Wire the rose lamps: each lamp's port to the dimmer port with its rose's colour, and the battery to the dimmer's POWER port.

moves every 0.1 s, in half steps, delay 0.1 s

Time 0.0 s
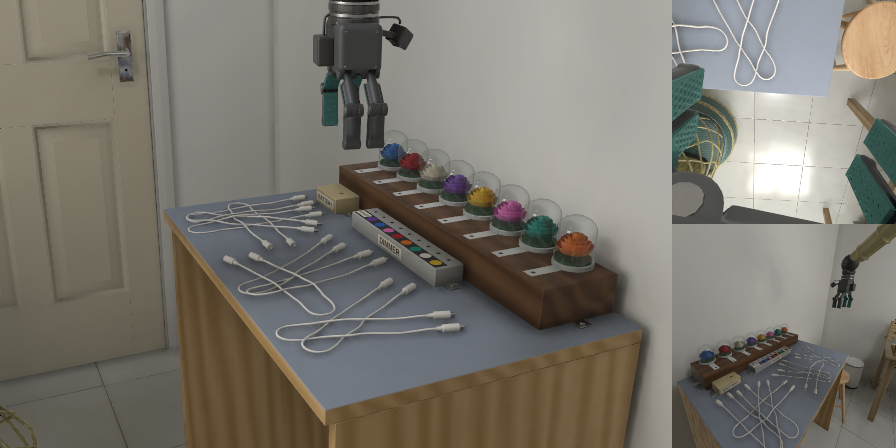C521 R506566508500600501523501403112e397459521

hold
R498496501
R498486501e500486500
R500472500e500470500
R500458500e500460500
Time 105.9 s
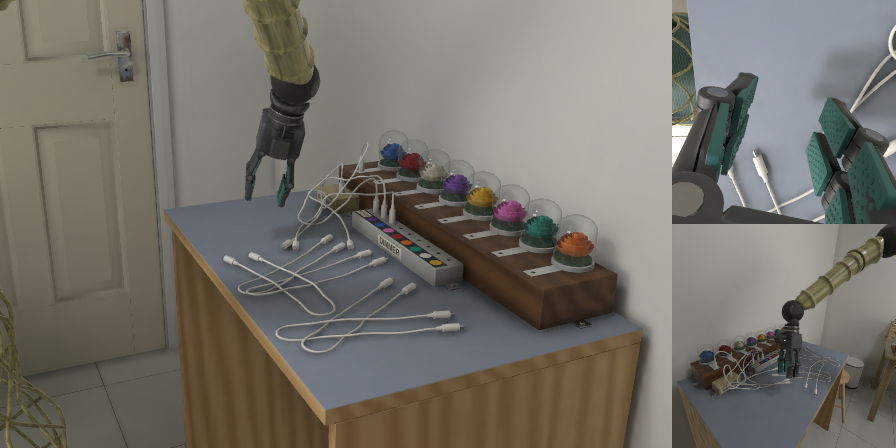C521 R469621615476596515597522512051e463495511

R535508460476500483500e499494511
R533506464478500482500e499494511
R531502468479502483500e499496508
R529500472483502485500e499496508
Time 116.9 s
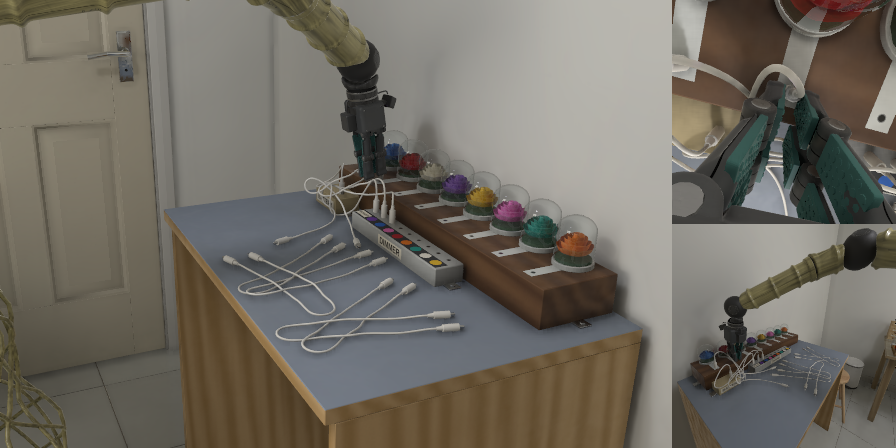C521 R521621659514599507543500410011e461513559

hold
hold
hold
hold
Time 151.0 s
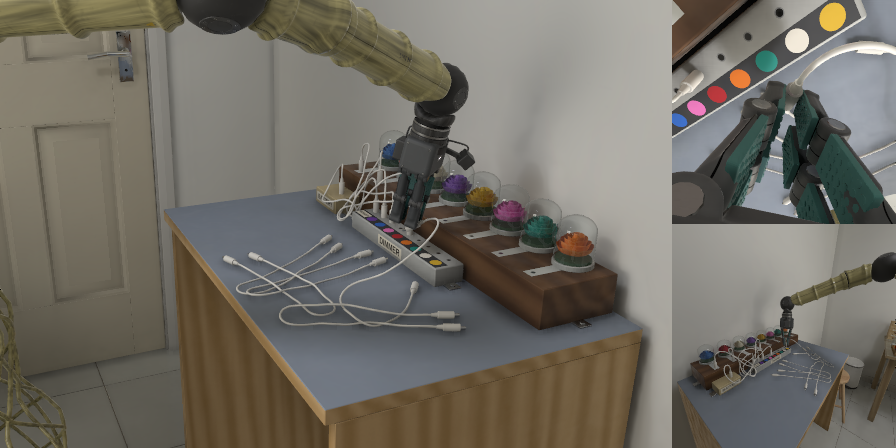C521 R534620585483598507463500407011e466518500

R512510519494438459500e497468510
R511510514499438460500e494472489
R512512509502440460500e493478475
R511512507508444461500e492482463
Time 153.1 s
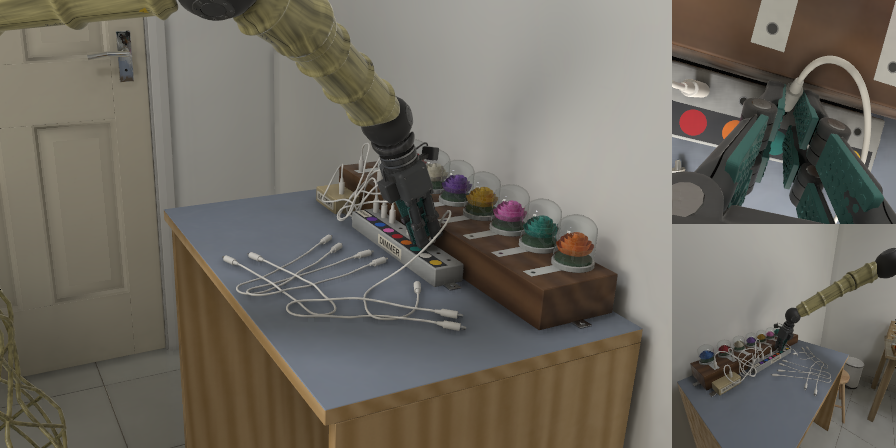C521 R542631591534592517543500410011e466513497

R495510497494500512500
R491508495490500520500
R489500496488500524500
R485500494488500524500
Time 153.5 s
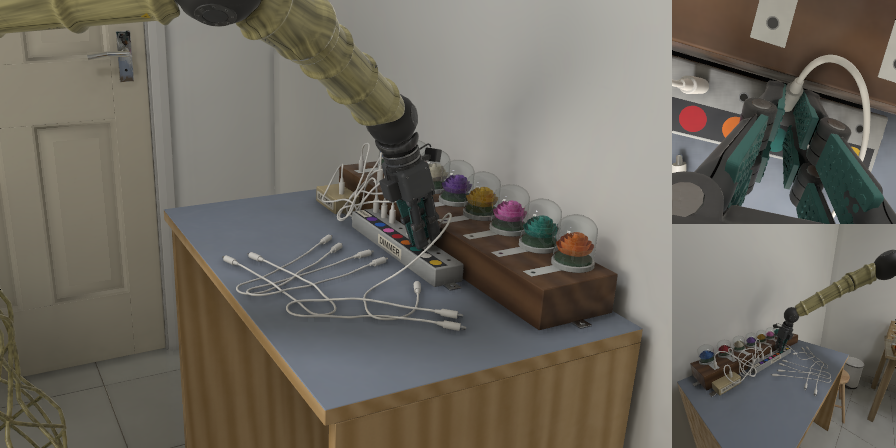C521 R542631590528595514543500410011e466515498

R485502494489500521500
R486504495491500517500
R490506497494500512500
hold
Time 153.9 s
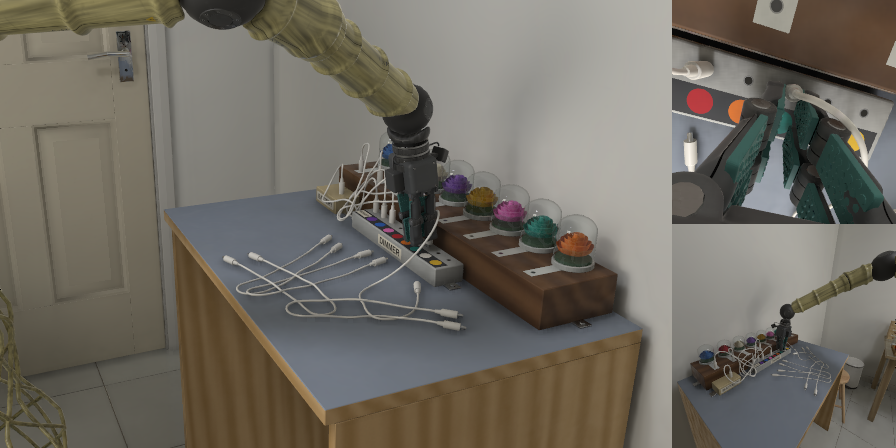C521 R540630589514599507543500410011e467517502

hold
hold
R496514498502500496500
R496518498504500489500
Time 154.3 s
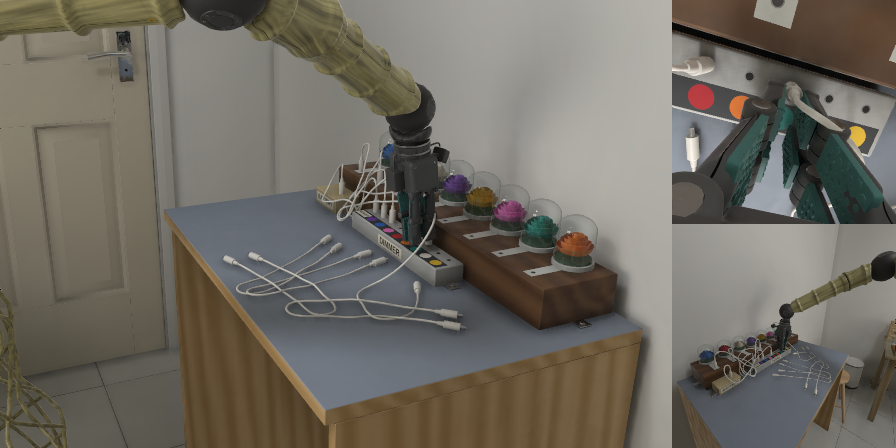C521 R539630589512599506543500410011e467517502

R493520498505498491500e499508483
R496522498
R501524502499500506500
R507522505495500509500
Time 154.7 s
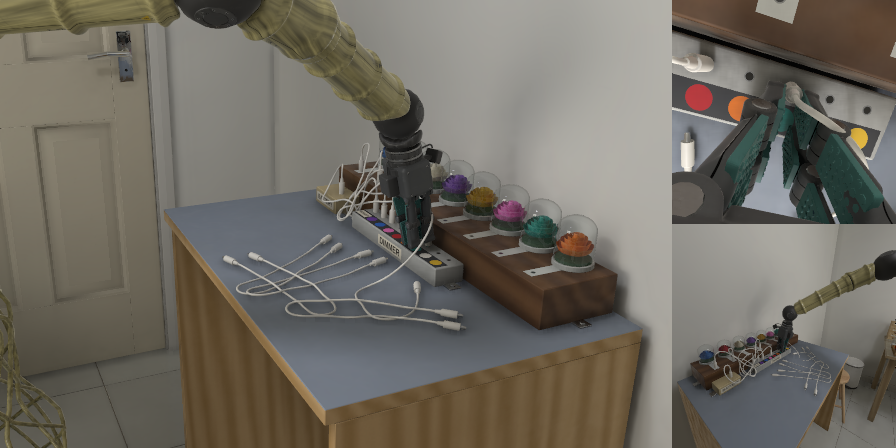C521 R539631589520598510543500410011e466516499

R504524505
R498528501498500501500
hold
hold
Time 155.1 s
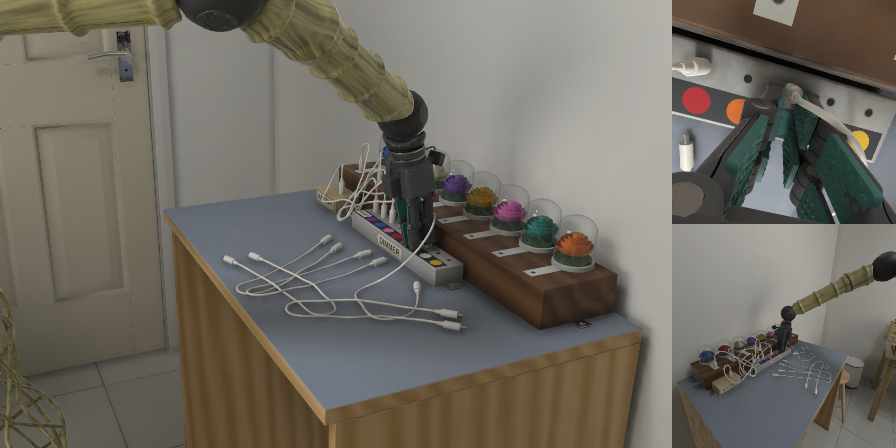C521 R539632589518598509543500410011e467517501

hold
R496526498500500503500
R494528499501500502500
R497530500
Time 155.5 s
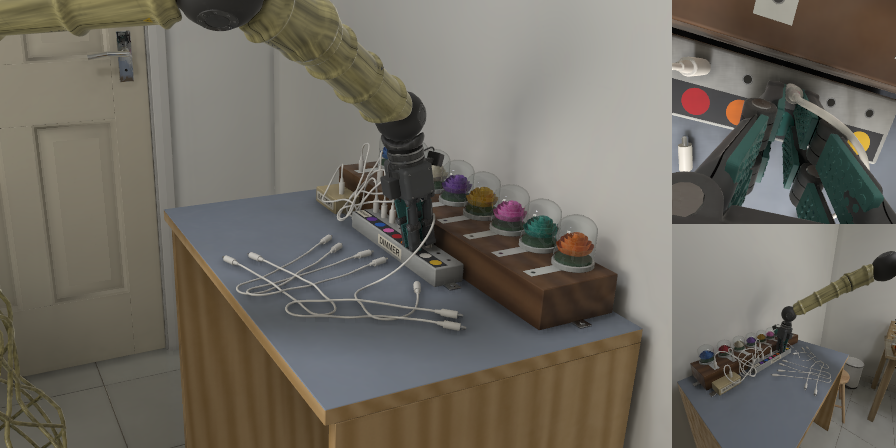C521 R539632589519598509543500410011e466517500

R498530501498498507500
R498528501496498508500
hold
hold
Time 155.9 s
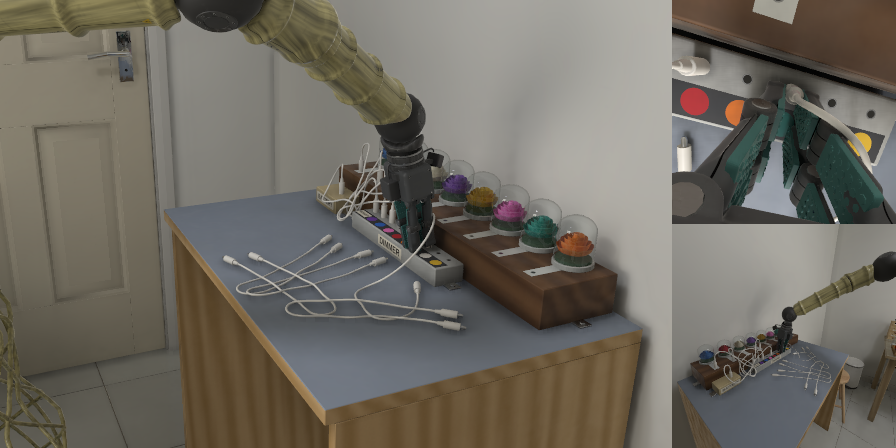C521 R539633589519598510543501410011e467517500

R498512501497500505500
R498496501496500508500
R498494501
hold
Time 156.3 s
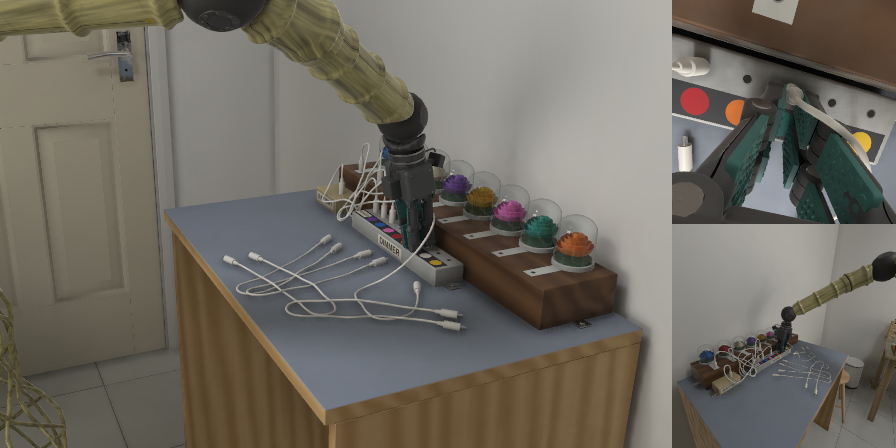C521 R539633589517598508543500410011e467517501

hold
R498496501500498500511
hold
R498496501500500500500
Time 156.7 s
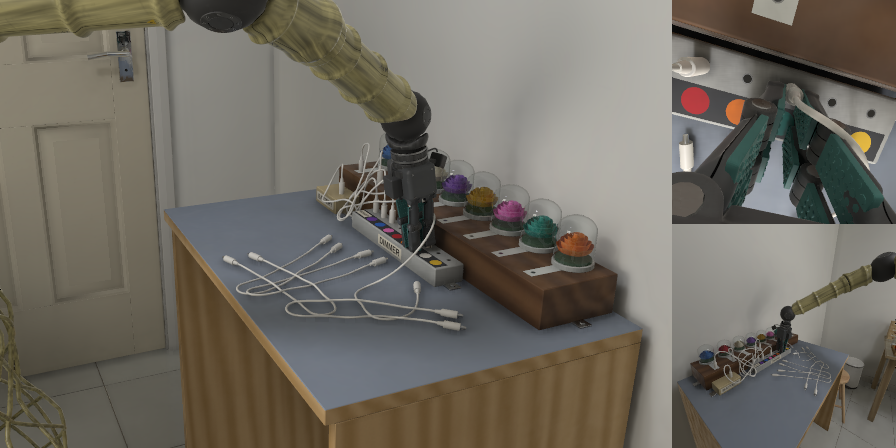C521 R539633589515599508543500410011e467517501

hold
R499494498
R495484497
R488470494e494482479
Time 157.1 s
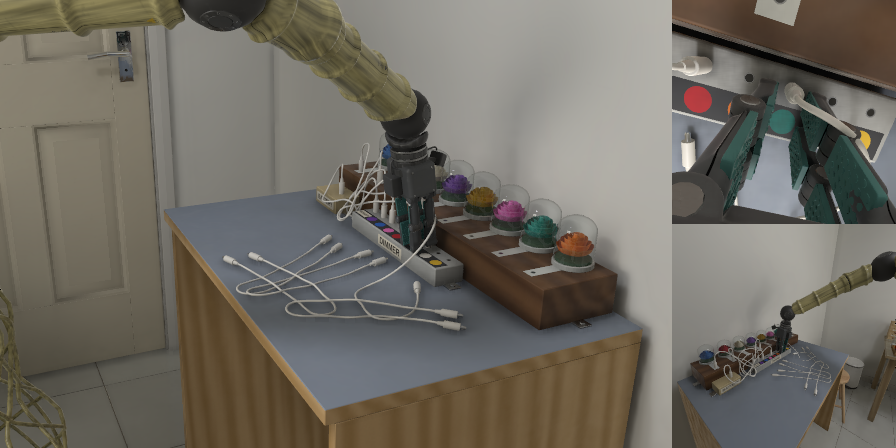C521 R539632589515599508543500410022e467517501

R477456490e492472471
R469450483498494501500e489466463
R467452477497484505500
R471456469493466513500
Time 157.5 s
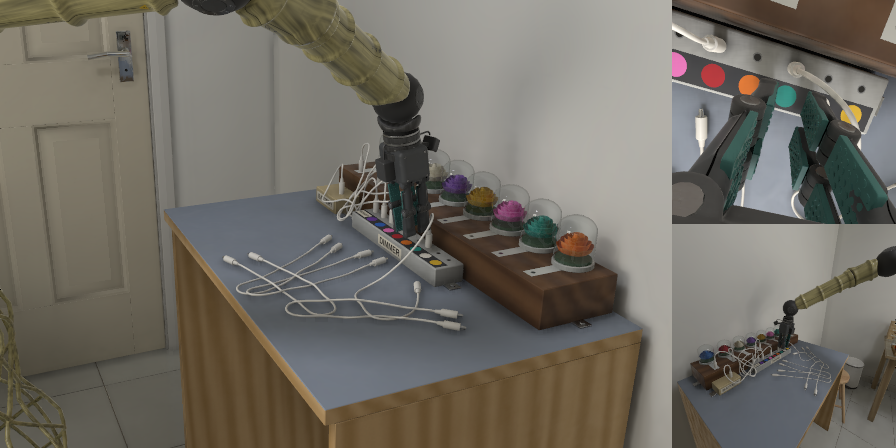C521 R535623587515599508545500411022e465511495

R479458460486444518500
R487464451480428520540e496498485
R495470445478422520540e502504499
R504478441474420518540e502500509
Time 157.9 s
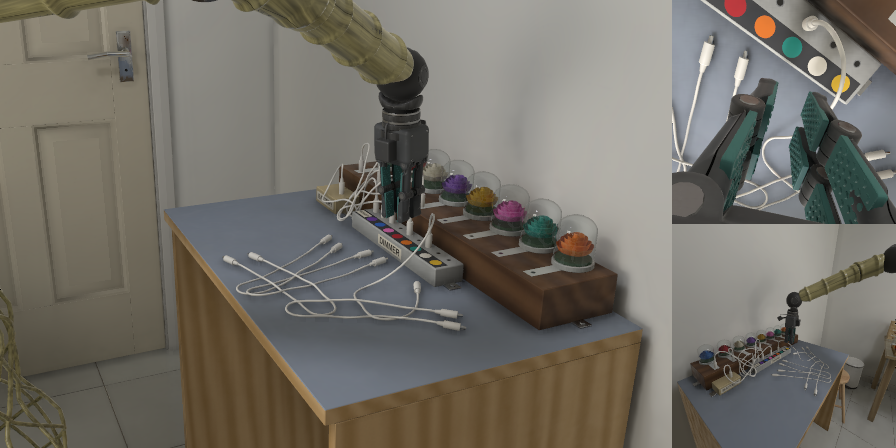C521 R530614578502600502575499434028e463508490

R512484440470418513535e504496518
R517490444468418507500e502486522
R518492448467420503500e499480518
R518494448466420499500e496476508
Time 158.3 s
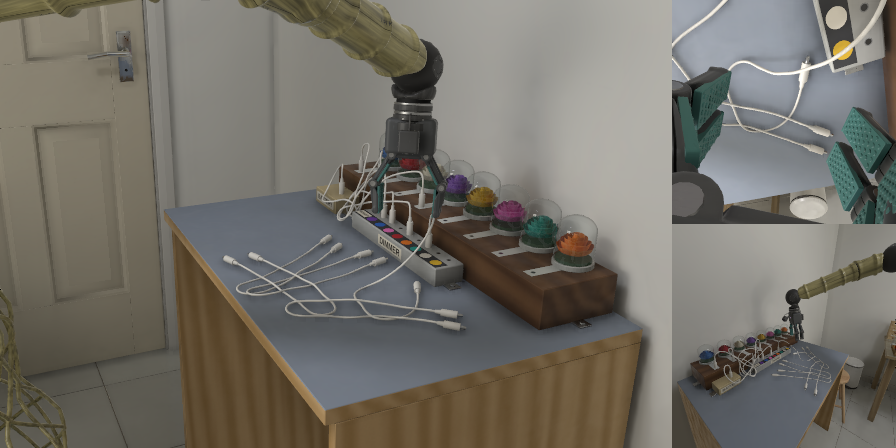C521 R532610565498598481599500488085e463506491

R518496448468418495500e493470498
R515496448470420488500e488464481
R512498450472420484500e481460466
R509502453475420481500e479466453
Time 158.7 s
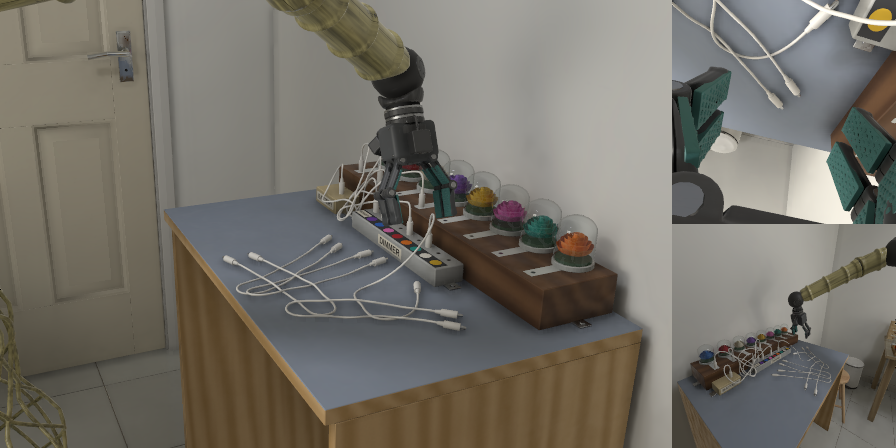C521 R536609554520591463588500547085e461500490

R507510454479420476500e475474439
R504518459483426475500e475486433
R499526473487434477500e479502438
R499526488494448482500e485510451
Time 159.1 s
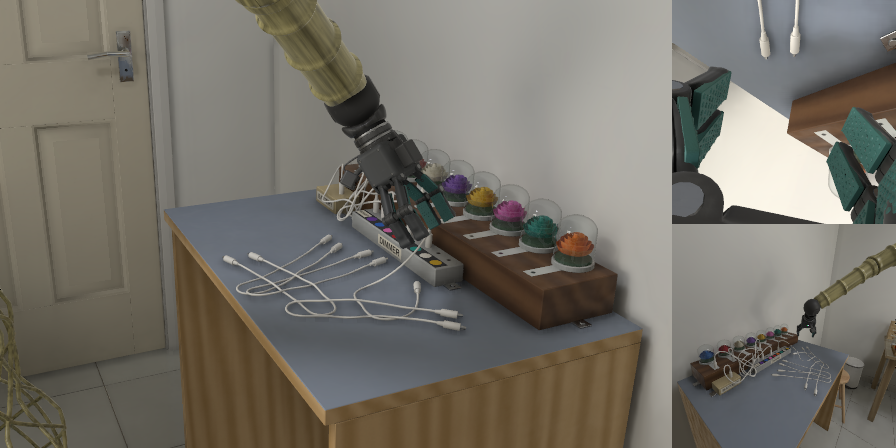C521 R537611544555578472546500589085e456494478

R496522498496464488500e490512465
R497512502499480493500
R498504501500494497500
hold
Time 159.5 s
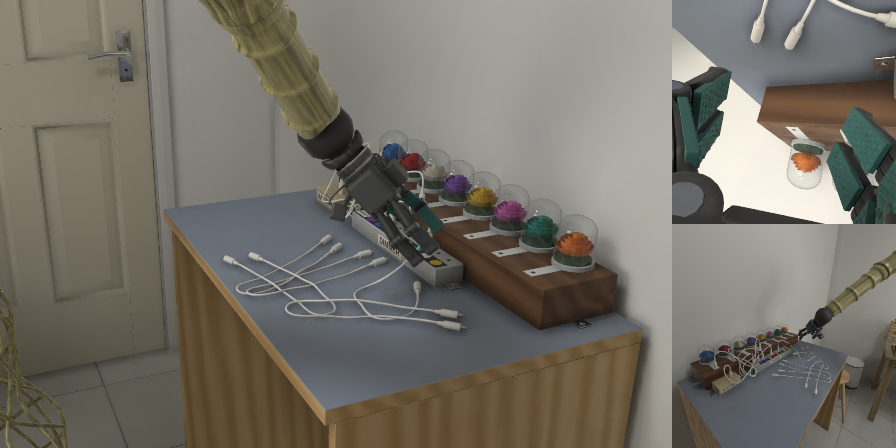C521 R537616543569571487518500598085e454496470

R498500501
hold
R503504500500502500460
R509512498500504500460
R518526496500506500460
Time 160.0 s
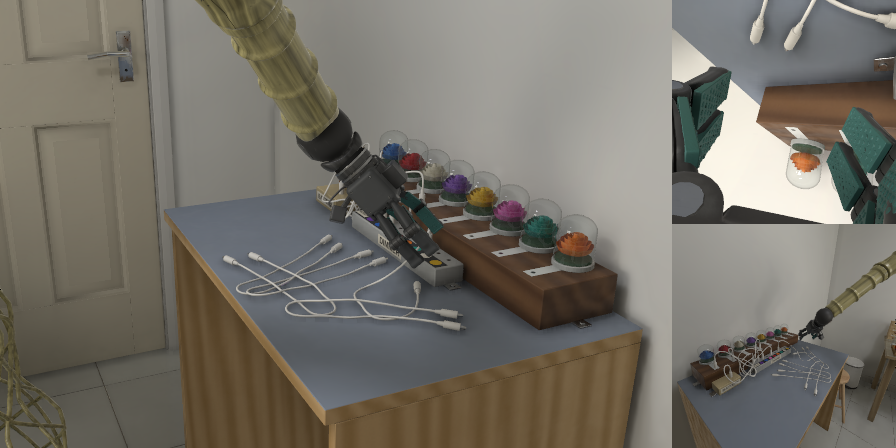C521 R537616542569571487519500598085e454497470

R527540492500510500460
R533550490500512500474e520540525
R534552491500512500500e520546525
R527550492500510500500
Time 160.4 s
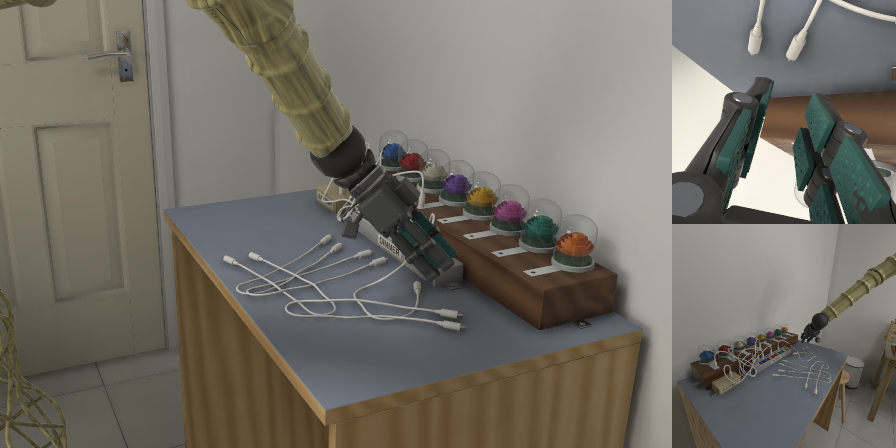C521 R542625541568571482526500597022e458503475

R519544495499506498500
R510534497
R504522499502502499500
R500518500
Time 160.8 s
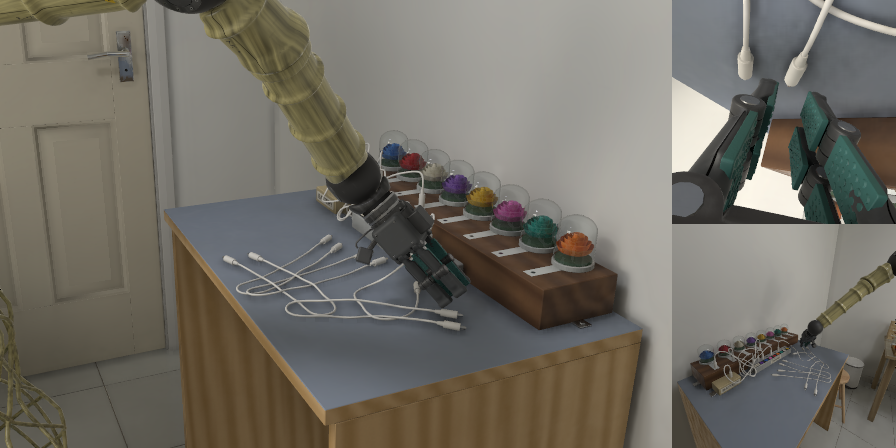C521 R547635539567571478531500595022e461510480

R498520501500500500500e503518500
R498520501
R500516500
R498510501
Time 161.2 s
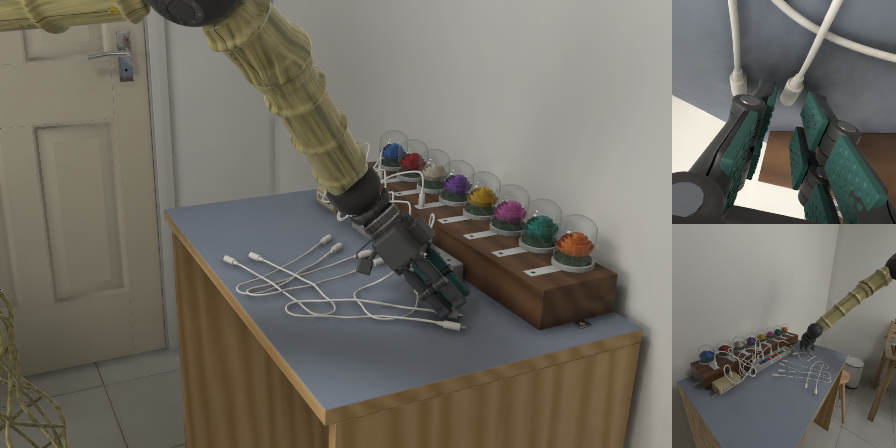C521 R547639539567571478531500595022e461514480

hold
hold
R498506501500500500490
R498506501500500500490
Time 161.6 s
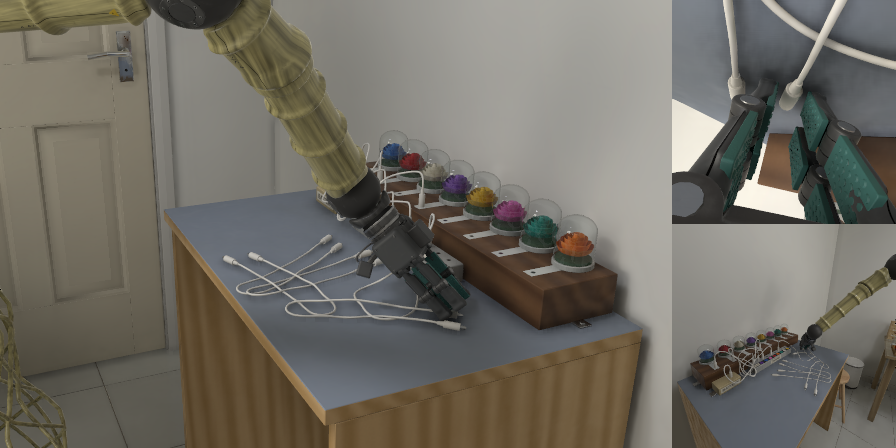C521 R547640539567571478531500595022e462514481

R498506501501500502490
R500504500501500502494
R500504500500500500494
R500504500500500500494
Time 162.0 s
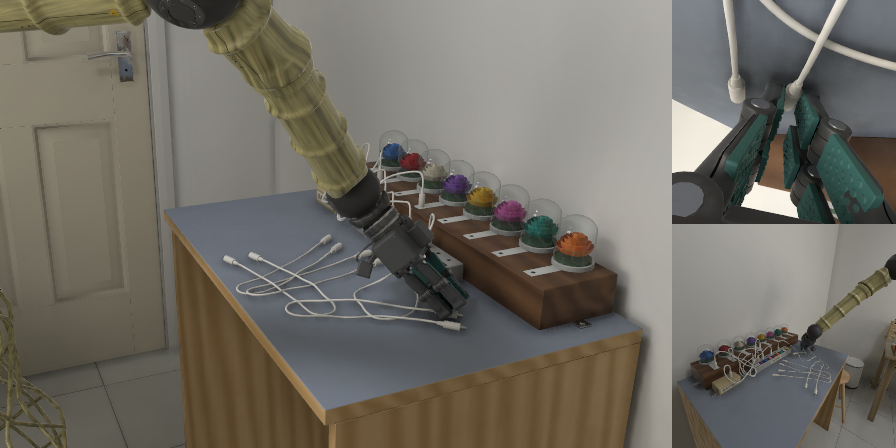C521 R547640539567571478531500595011e462514481

hold
hold
R498498501
R500488503
R501472502500508500500
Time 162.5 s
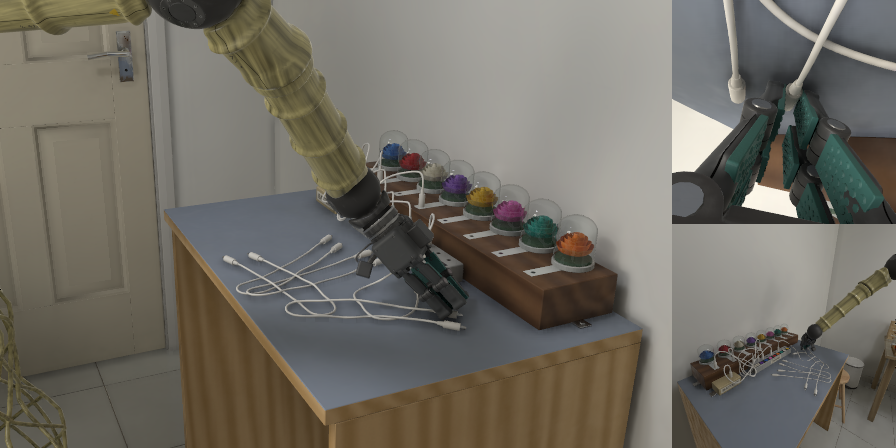C521 R547640539567571478531500595011e462514481

R502458503500520500500e500482510
R506454508500536500500e507488532
R510456510498550501500e512492551
R513456510498558501500e516500566
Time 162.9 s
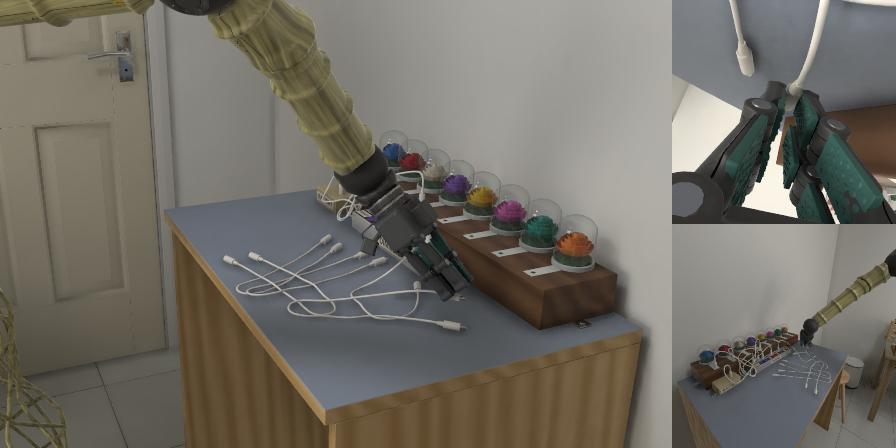C521 R548631540561571466549499587011e462511484

R515456509498560501500e516504569
R518454506500560500500e514510563
R521454504504562502500e512518554
R523456500515562509500e507522532
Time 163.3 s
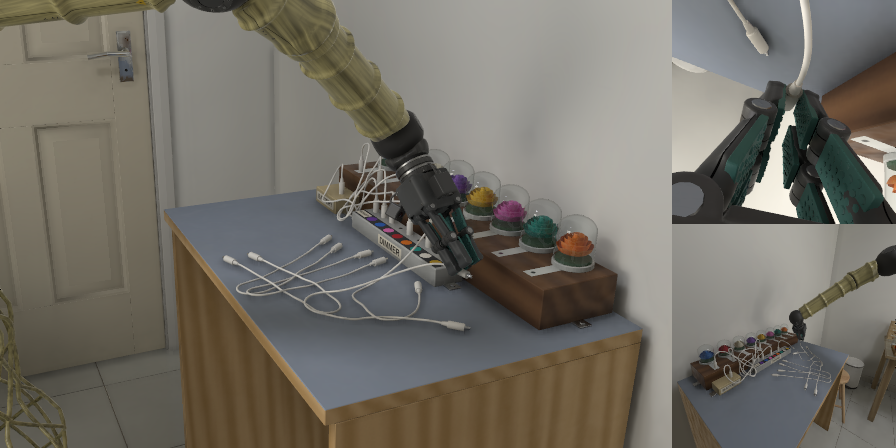C521 R551623541543572445579500562011e465511497

R526454497527560512500e505520513
R528452491536560510500e503518498
R530454489539560508500e501524489
R534460491541560504500
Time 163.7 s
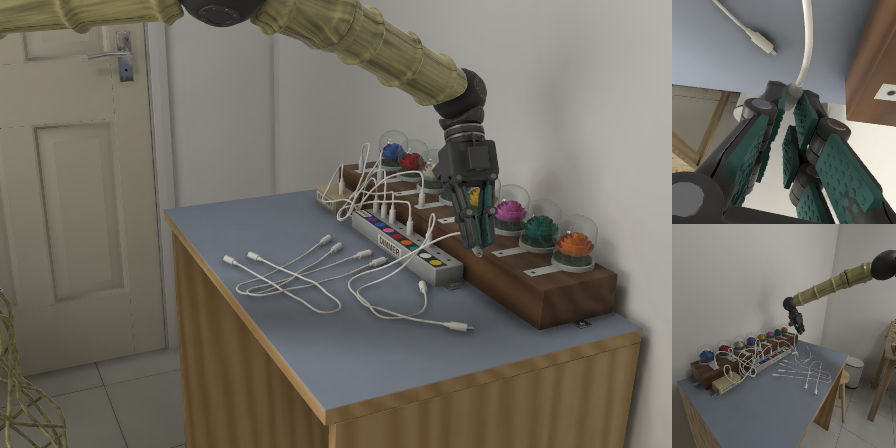C521 R558611540507586450599500514011e466516501

R538472493542558498500
R539486498541558491500
R538498500540560486500
R534514504538560483500e495532458
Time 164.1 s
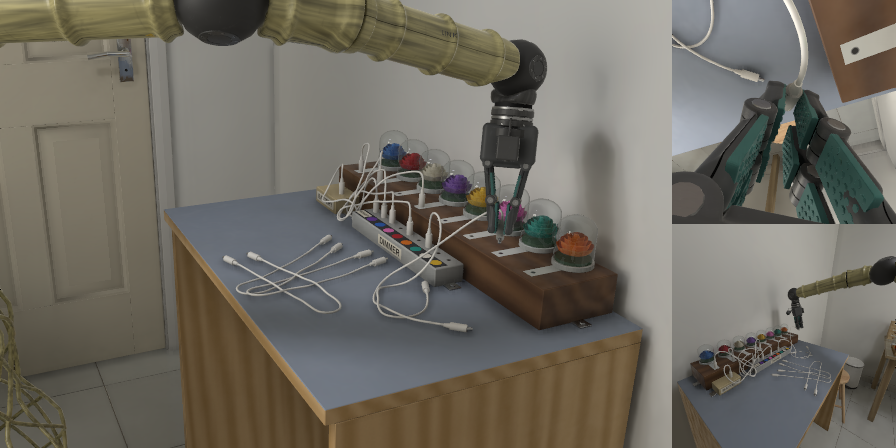C521 R566606539493598479595500469011e466521498

R529522505537560479500
R525528506536560474500
R521526507532558470500
R513526507528554468500e475504416
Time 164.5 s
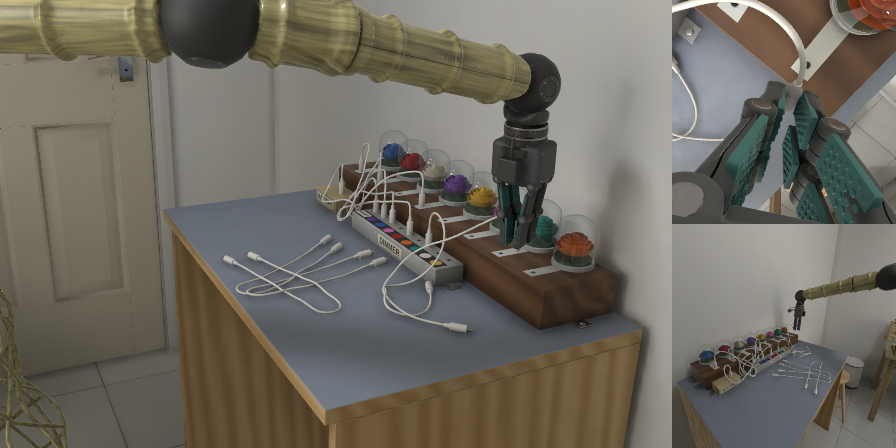C521 R573611540506600507571500429011e465526487

R507522509525548467500
R503516510519534472500
R499510508511520481500
R498504504504510489500
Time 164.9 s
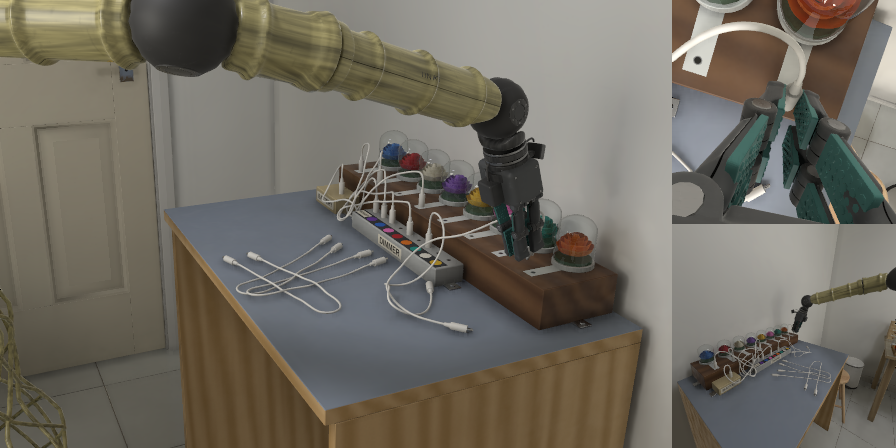C521 R575615541530594516545501411011e460526473

R498500504
hold
hold
hold
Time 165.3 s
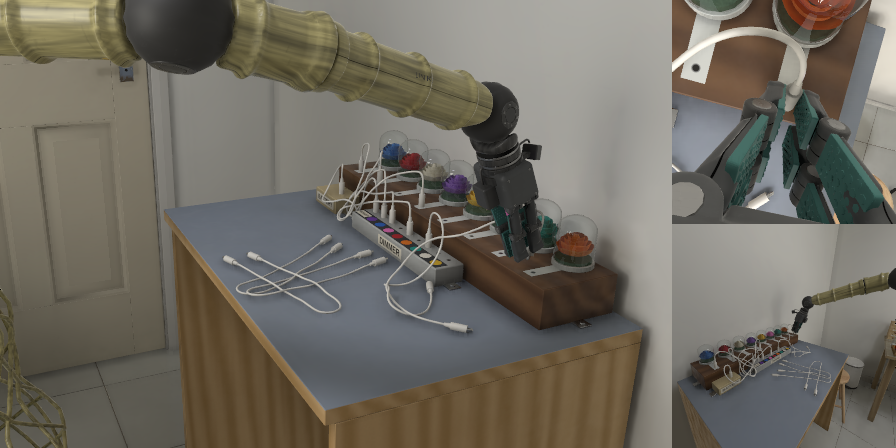C521 R575616542534593517543501410011e459525471

hold
R505514503
R512530506
R517528509
R517514512
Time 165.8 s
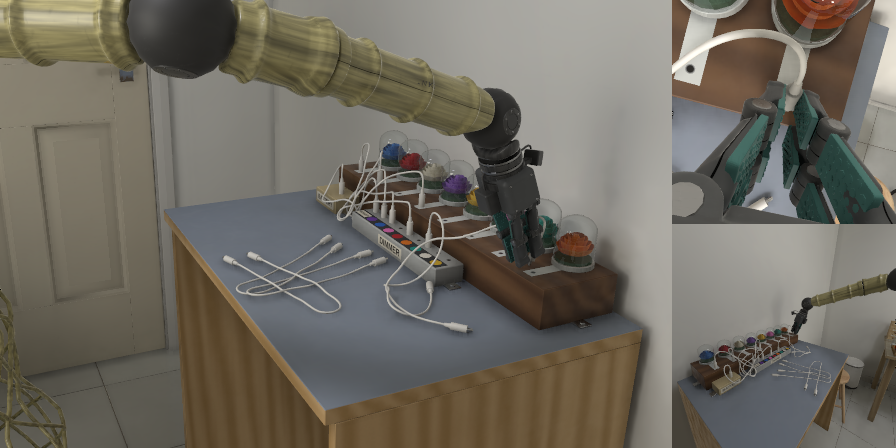C521 R576619542533593517543501410011e460527473

R508512507
R501514502e504518505
R500512500
R500510500498500501500
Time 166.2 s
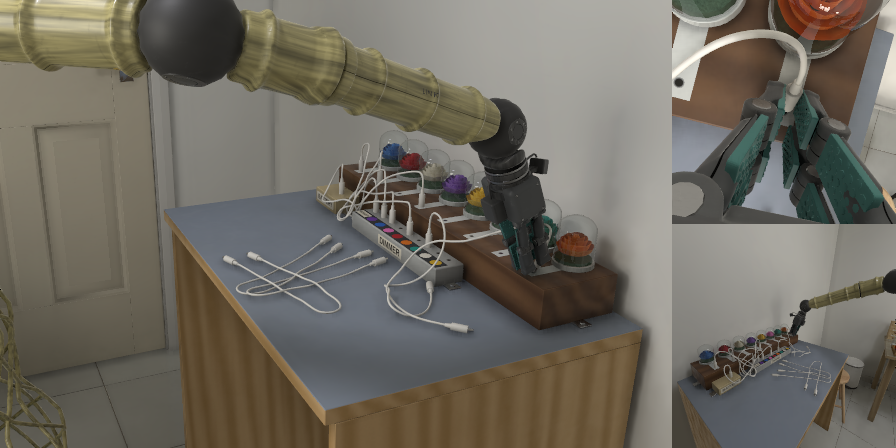C521 R578622543534593517543500410011e461530476

R496504498495500509500
R492502496489500519500
R486500495488500524500
R483500495487500525500
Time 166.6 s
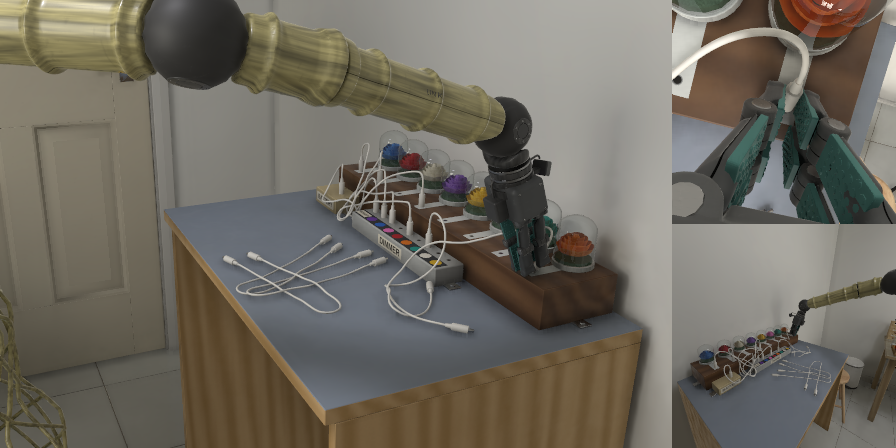C521 R578622543528595514543500410011e462530479

R485502494488500524500
R489504496492500519500
R493504498494500512500
hold
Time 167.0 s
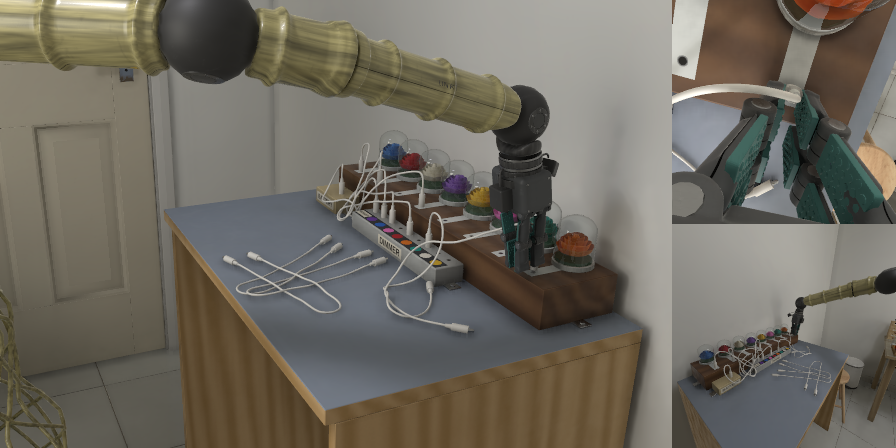C521 R576621542514599508543501410011e465530487

hold
R496512498502500496500
R493518498504500489500
R493520498505500491500
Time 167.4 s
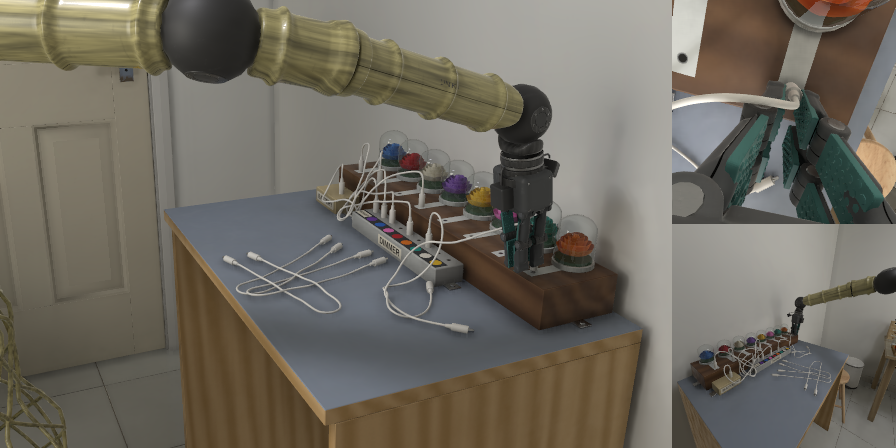C521 R576621542514599507543500410011e465530487

R496522498503500498500
R501524502498500504500
R505524503495500509500
R502530503
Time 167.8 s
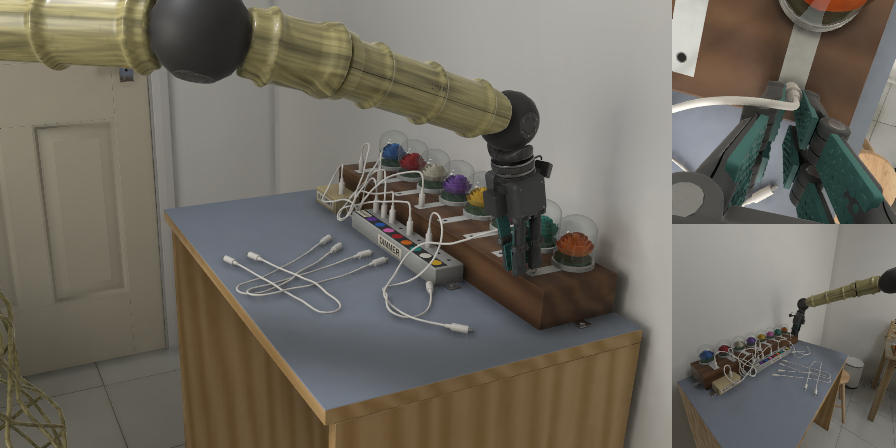C521 R575622542520597510543501410011e463530483

R498532501500500503500
R497532500e498520501
Re503524508
R497530500
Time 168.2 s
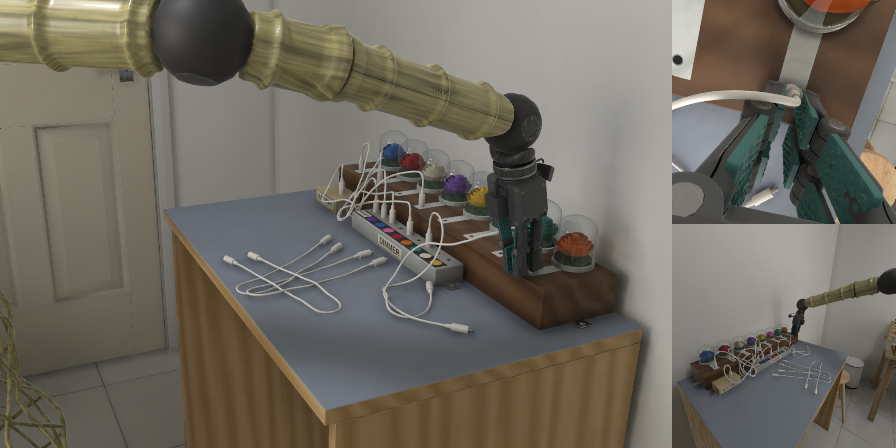C521 R576623542519598510543501410011e464531484

hold
R497524500
R498510501497498505500
R498496501495498507500
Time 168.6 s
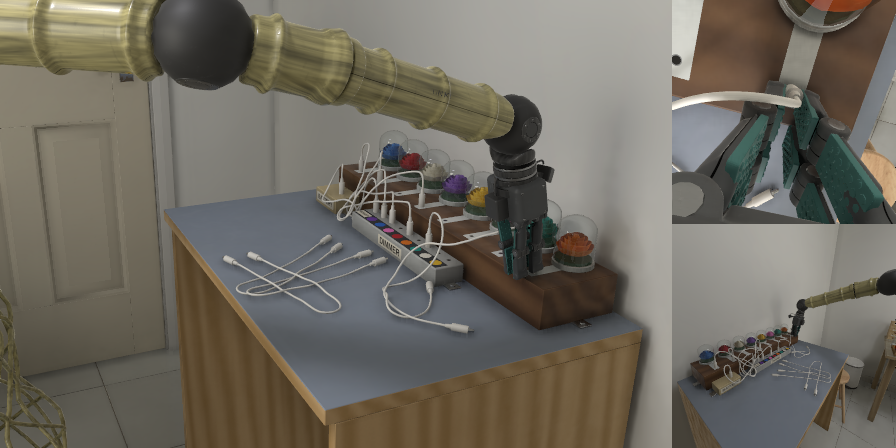C521 R576624542519598510543501410011e464532484

R498492501
hold
hold
R498494501500500500511
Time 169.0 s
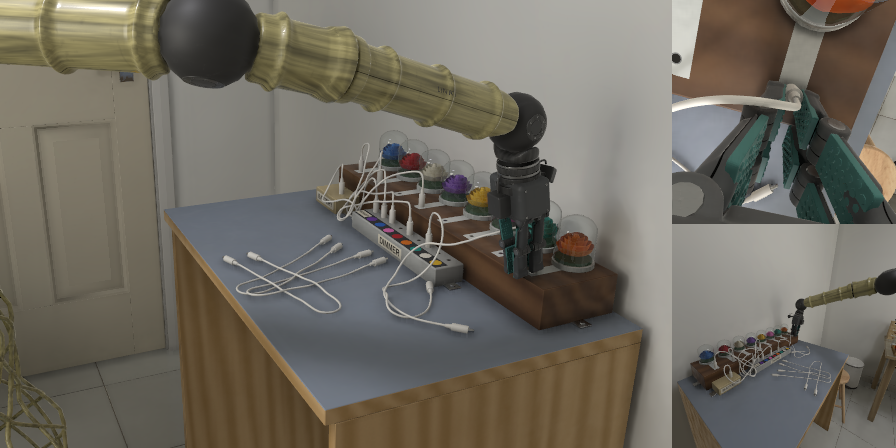C521 R576624542516598508543500410011e464531486

hold
hold
hold
R497494500
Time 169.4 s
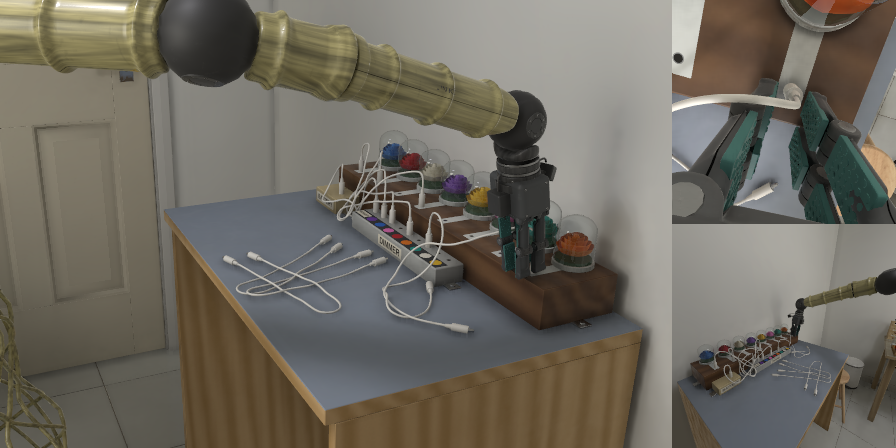C521 R576623542516598508543500410022e464531486

R493484498
R487468493
R477454490
R466450489500506503500e489468460
